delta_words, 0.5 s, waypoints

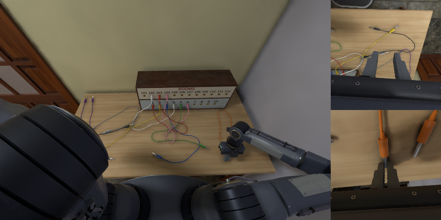R 339 752 241, 0 97 -26, 100 0 0, 5. L -391 389 194, 1 99 11, -100 1 4, 29. Base. Head 0 52. Camera 772, 0 79 61, 100 0 0

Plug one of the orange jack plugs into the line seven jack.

R left 2 up 2 away 1 tipaway 0 open 19 L right 1
